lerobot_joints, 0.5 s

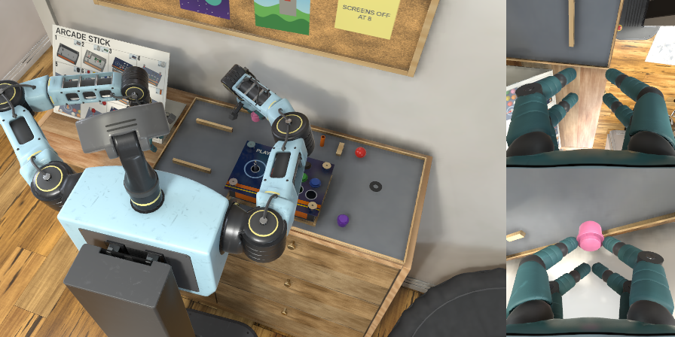R joints 92 6 -106 57 73 -72 -8, 652 -69 83, 40 -19 -90, 42 91 0, 28, tips 19 -22 131, 19 22 131, -19 9 128, -19 -8 127. L joints 104 57 -97 125 -81 89 -112, 384 179 160, 0 0 -100, -100 0 0, 34, tips 18 25 131, 19 -25 131, -19 -25 131, -19 25 131. Torso joints 803. Base. Camera -392 -354 1227, 57 17 -81, 26 -96 -1
{"right_j1.pos": 91.7, "right_j2.pos": 6.3, "right_j3.pos": -105.8, "right_j4.pos": 57.4, "right_j5.pos": 73.2, "right_j6.pos": -72.1, "right_j7.pos": -8.3, "right_grip.pos": 25, "right_thumb_x.pos": 18.6, "right_thumb_y.pos": -22.4, "right_thumb_z.pos": 130.7, "right_index_x.pos": 18.6, "right_index_y.pos": 22.0, "right_index_z.pos": 131.0, "right_middle_x.pos": -18.6, "right_middle_y.pos": 9.2, "right_middle_z.pos": 127.5, "right_ring_x.pos": -18.6, "right_ring_y.pos": -7.8, "right_ring_z.pos": 127.0, "left_j1.pos": 103.9, "left_j2.pos": 56.8, "left_j3.pos": -96.8, "left_j4.pos": 125.2, "left_j5.pos": -81.1, "left_j6.pos": 89.4, "left_j7.pos": -112.1, "left_grip.pos": 30, "left_thumb_x.pos": 18.2, "left_thumb_y.pos": 25.4, "left_thumb_z.pos": 131.4, "left_index_x.pos": 18.6, "left_index_y.pos": -24.9, "left_index_z.pos": 131.3, "left_middle_x.pos": -18.6, "left_middle_y.pos": -24.9, "left_middle_z.pos": 131.0, "left_ring_x.pos": -18.6, "left_ring_y.pos": 24.6, "left_ring_z.pos": 130.8, "t1.pos": 803.0, "forward.pos": 0.0, "left.pos": 0.0, "turn_left.pos": 0.0}

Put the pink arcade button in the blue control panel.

{"right_j1.pos": 101.7, "right_j2.pos": 29.3, "right_j3.pos": -106.4, "right_j4.pos": 96.0, "right_j5.pos": 73.1, "right_j6.pos": -83.1, "right_j7.pos": 12.5, "right_grip.pos": 1, "right_thumb_x.pos": 18.6, "right_thumb_y.pos": -12.7, "right_thumb_z.pos": 127.7, "right_index_x.pos": 18.6, "right_index_y.pos": 5.2, "right_index_z.pos": 125.1, "right_middle_x.pos": -18.6, "right_middle_y.pos": 6.2, "right_middle_z.pos": 126.2, "right_ring_x.pos": -18.6, "right_ring_y.pos": -6.3, "right_ring_z.pos": 126.2, "left_j1.pos": 103.9, "left_j2.pos": 56.8, "left_j3.pos": -96.9, "left_j4.pos": 125.2, "left_j5.pos": -81.2, "left_j6.pos": 89.4, "left_j7.pos": -112.1, "left_grip.pos": 30, "left_thumb_x.pos": 18.2, "left_thumb_y.pos": 25.4, "left_thumb_z.pos": 131.3, "left_index_x.pos": 18.6, "left_index_y.pos": -24.9, "left_index_z.pos": 131.3, "left_middle_x.pos": -18.6, "left_middle_y.pos": -25.0, "left_middle_z.pos": 131.0, "left_ring_x.pos": -18.6, "left_ring_y.pos": 24.7, "left_ring_z.pos": 130.8, "t1.pos": 803.9, "forward.pos": -0.1, "left.pos": -0.1, "turn_left.pos": 0.0}
